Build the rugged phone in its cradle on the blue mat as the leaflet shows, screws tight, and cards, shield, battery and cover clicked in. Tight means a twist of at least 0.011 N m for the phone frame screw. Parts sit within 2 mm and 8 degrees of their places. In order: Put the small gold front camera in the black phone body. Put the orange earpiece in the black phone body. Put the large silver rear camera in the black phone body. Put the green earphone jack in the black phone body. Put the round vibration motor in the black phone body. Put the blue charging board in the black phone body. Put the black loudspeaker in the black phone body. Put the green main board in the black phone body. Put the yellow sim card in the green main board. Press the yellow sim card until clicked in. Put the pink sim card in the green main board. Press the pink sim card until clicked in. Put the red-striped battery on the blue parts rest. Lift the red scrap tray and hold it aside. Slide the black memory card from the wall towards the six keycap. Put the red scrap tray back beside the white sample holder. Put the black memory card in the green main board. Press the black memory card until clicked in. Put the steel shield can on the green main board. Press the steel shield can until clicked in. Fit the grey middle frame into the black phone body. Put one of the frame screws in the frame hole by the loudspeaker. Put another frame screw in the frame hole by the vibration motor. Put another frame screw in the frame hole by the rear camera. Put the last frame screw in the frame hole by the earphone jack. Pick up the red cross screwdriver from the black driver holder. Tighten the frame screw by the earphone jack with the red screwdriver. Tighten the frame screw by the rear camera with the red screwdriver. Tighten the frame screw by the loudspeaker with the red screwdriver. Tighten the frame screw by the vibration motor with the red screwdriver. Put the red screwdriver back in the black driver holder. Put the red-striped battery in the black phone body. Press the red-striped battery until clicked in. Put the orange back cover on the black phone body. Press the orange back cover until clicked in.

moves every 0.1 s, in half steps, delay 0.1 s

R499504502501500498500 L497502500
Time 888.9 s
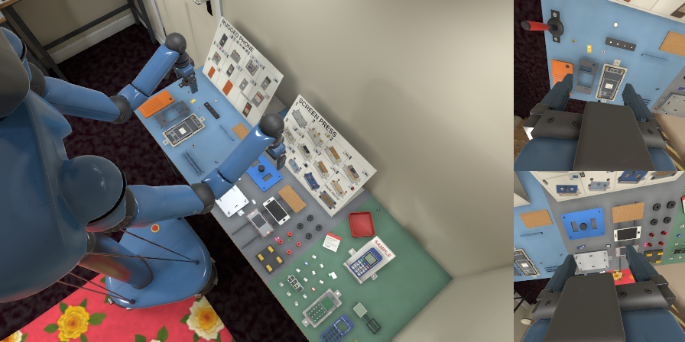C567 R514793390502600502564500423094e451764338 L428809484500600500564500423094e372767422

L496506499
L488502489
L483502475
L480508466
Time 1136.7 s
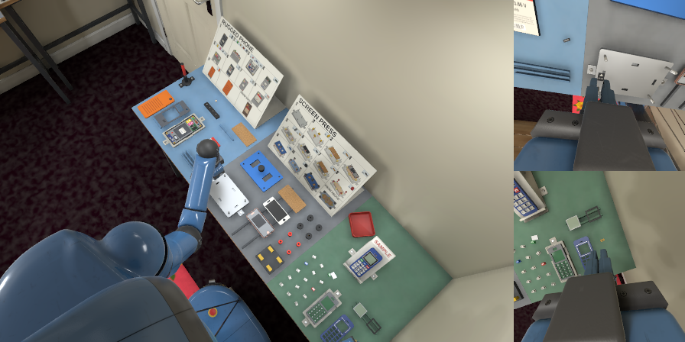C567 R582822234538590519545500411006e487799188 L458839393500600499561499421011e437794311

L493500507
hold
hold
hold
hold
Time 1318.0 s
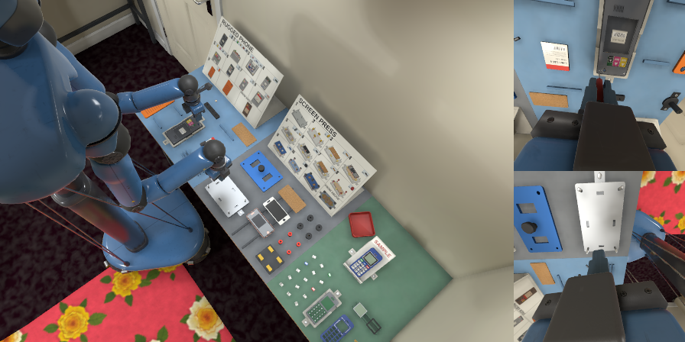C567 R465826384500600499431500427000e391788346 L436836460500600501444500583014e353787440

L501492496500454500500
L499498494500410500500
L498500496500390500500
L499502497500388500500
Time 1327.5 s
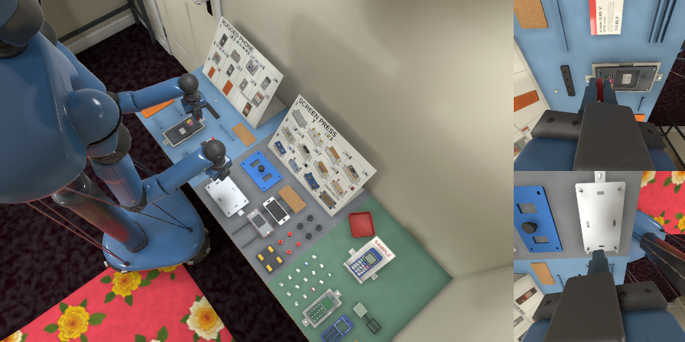C567 R466826384500600499431500427000e391788346 L437834459500600500415500447014e354787440

L498502499500390500500
L499500497502388501500
L498500499500388500500
L498502499500388500500
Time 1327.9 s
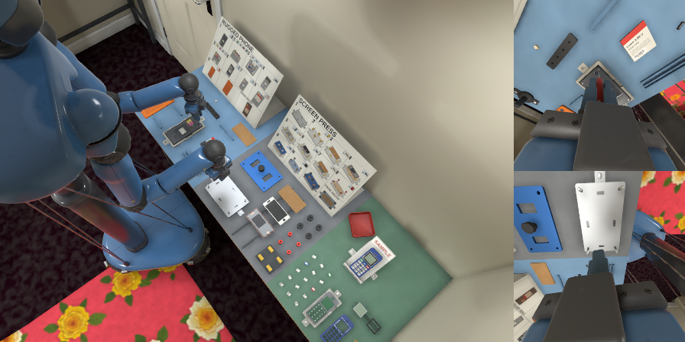C567 R465826384500600499431500427000e391788346 L437834460500600500484500401014e354786440

L497502501500388500500
L497502501500388500500
L496502499500390500500
L497502498500390500500
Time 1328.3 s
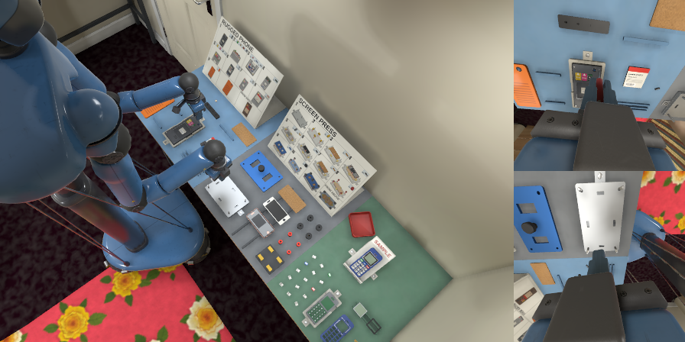C567 R466826384500600499431500427000e391788346 L437834460500600499564500423014e354787440

L497502498500388500500
L496502499500388500500
L494500498500388500500
L495500497500388500500
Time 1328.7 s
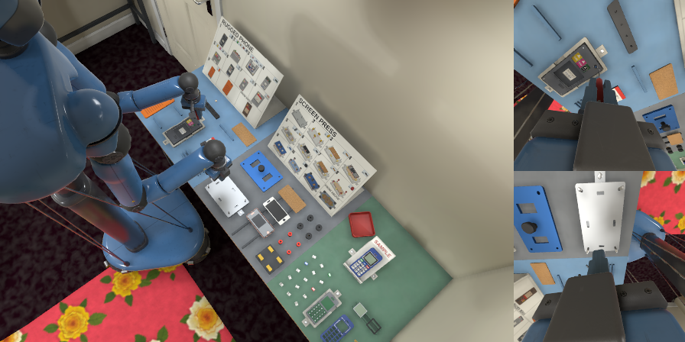C567 R466826384500600499431500427000e391788346 L436834460500600499600500498014e354787440

L498502496502388501500
L498502496502388501500
L496500495501388498500
L494502494501390498500
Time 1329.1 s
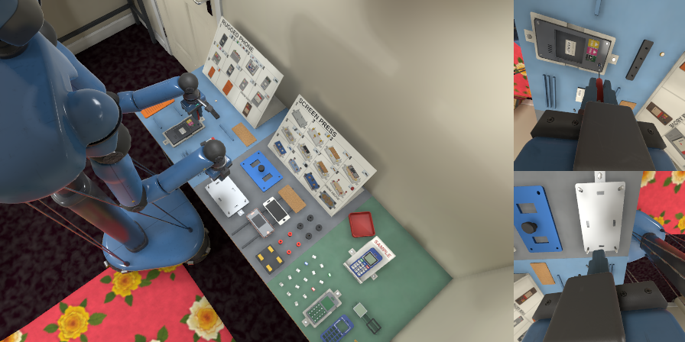C567 R466826384500600499431500427000e391788346 L436834460500600500567500575014e354787440

L496502495500398500500
L497502498500436500500
hold
L497502498500496500500
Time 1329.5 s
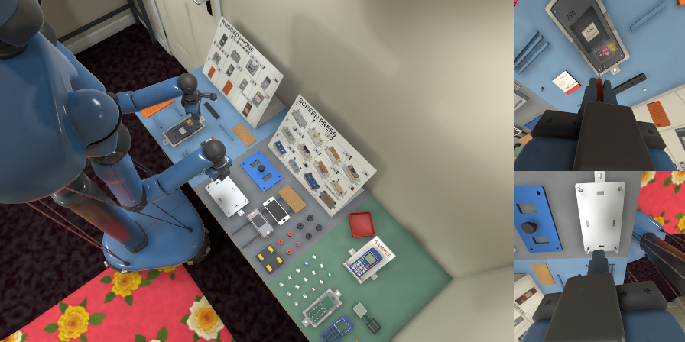C567 R466826384500600499431500427000e391788346 L436834460500600500513500599014e353787440

L498500496
hold
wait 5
L498506499
L500508500
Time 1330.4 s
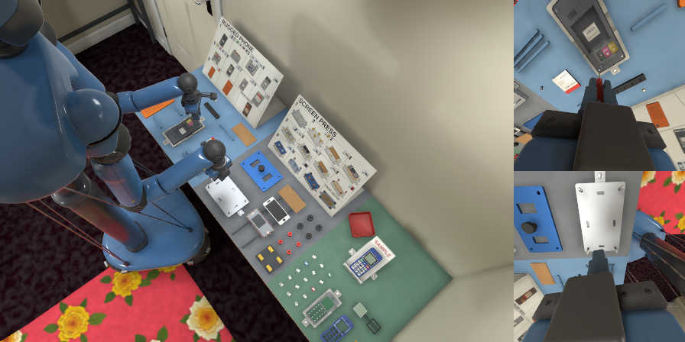C567 R466826384500600499431499427000e391788346 L436834460500600500512500599014e353787440

L501508498
L499508497
L497508498
L495508497
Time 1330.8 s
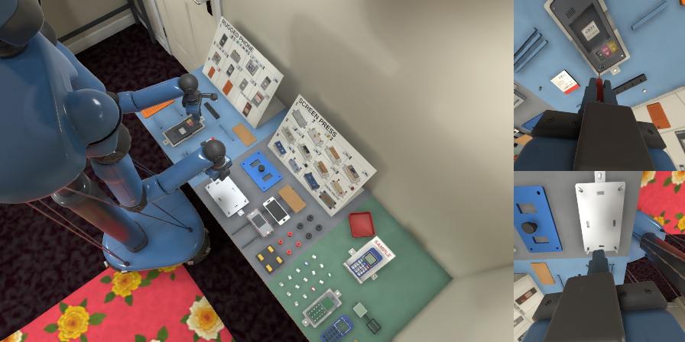C567 R466826384500600499431500427000e391788346 L436835460500600500512500599014e353787440

hold
hold
hold
L497508498499520502500
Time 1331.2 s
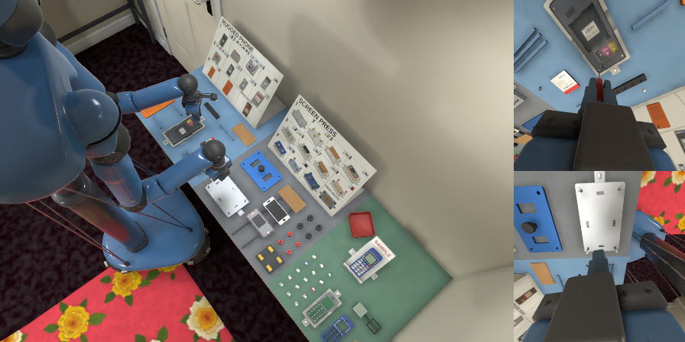C567 R465826384500600499431500427000e391788346 L436835460501600500512500599014e353787440

L497508498500554500500
L497506498500574500500
L498506496502572501500
L497508498500562500500
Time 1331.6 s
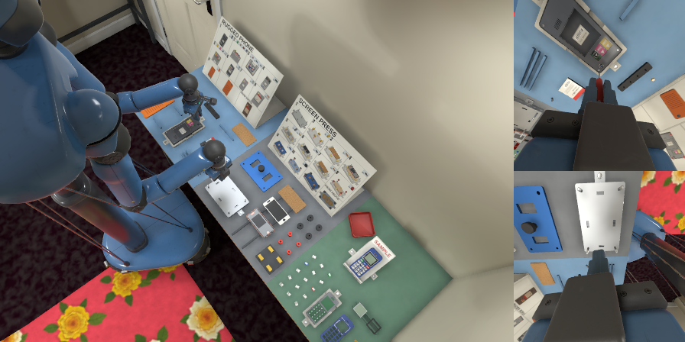C567 R465826384500600499431500427000e391788346 L436835460501600500544500590014e353787440

L498508499499556502500
L500508500499552502500
L498508499500534500500
L497506498501514498500
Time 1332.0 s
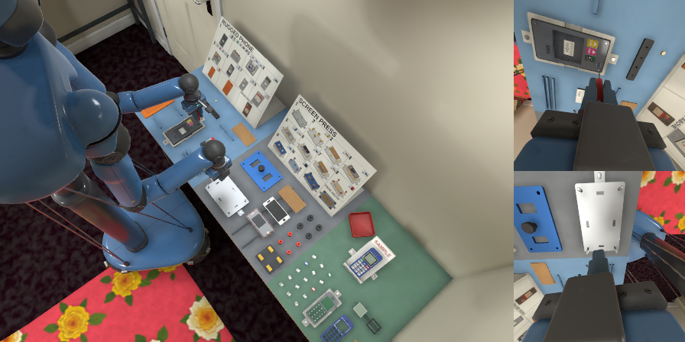C567 R465826384500600499431500427000e391788346 L437835460500600500578500562014e354786440

hold
hold
L498508499500504500500
L497508501500532500500
